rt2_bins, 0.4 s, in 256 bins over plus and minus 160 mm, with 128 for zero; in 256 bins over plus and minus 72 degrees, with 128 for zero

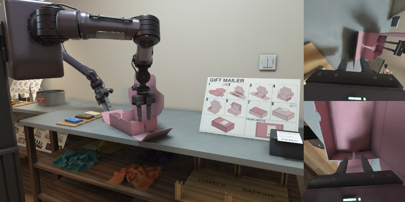R 487 -128 81, 2 0 -100, 100 0 2, 41. L 493 269 67, -1 -76 -65, 0 -65 76, 36. Base. Camera -149 -1012 378, 60 78 -19, 79 -62 -2

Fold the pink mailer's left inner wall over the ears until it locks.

0 128 128 128 128 128 128 156 136 108 114 131 128 124 171 128 128 128
